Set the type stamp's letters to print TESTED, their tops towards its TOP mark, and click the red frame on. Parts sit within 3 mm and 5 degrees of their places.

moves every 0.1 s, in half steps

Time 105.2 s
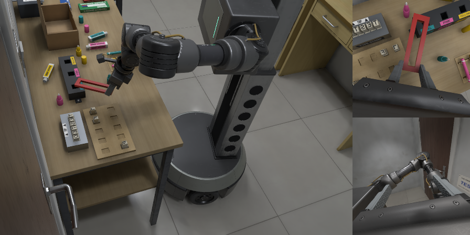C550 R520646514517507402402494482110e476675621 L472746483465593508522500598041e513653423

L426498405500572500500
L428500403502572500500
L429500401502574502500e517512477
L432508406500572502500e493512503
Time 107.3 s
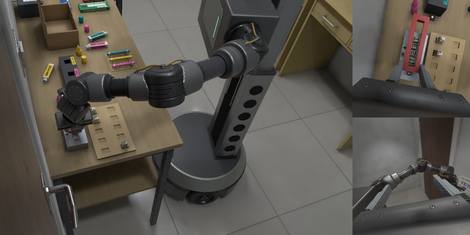C550 R520646514517507402402494482110e476675621 L447753437487593535594500535041e518665413

L517500459
L508502479500502500500
L503502495
L500502500500500500500
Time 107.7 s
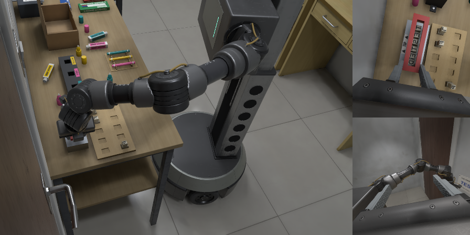C550 R520646514517507402402494482110e476675621 L450753432487593535594500534041e520666411

hold
hold
hold
L500502500
L500506500
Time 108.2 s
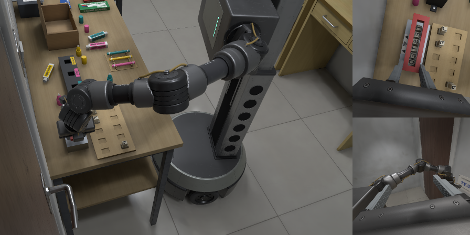C550 R520646514517507402402494482110e476675621 L450753432487593535594500535041e520667411

L500510500
L500514500
L500514500
L500514500
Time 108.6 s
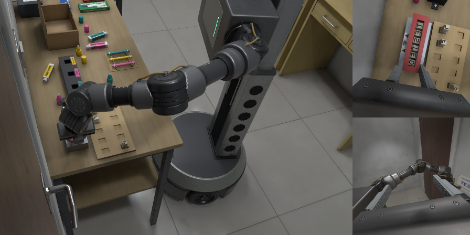C550 R520646514517507402402494482110e476675621 L450756431487593535594500535041e519668411

L500514500
L502514500
L500510500
L500506500
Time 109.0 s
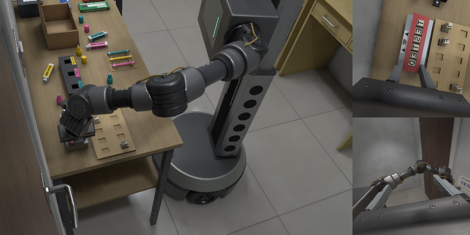C550 R520646514517507402402494482110e476675621 L450759431487593535594500535041e519670411

hold
L500502500
hold
hold
L500502500498498500513
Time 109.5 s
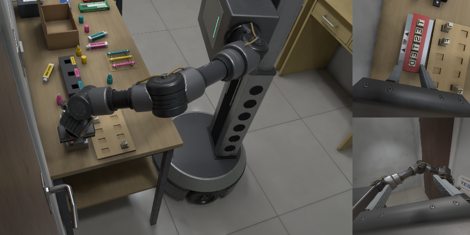C550 R520646514517507402402494482110e476675621 L450759431487593535594500535041e519671411

hold
hold
hold
L499498504
L498498510
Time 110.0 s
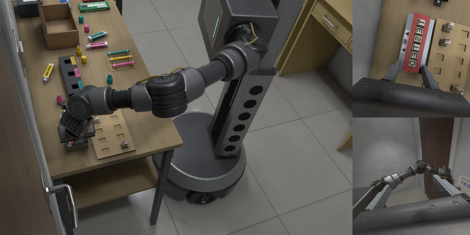C550 R520646514517507402402494482110e476675621 L449759432487593534594500535054e519671411

L494498521
L489498532498500500500
L486498540
L486498540
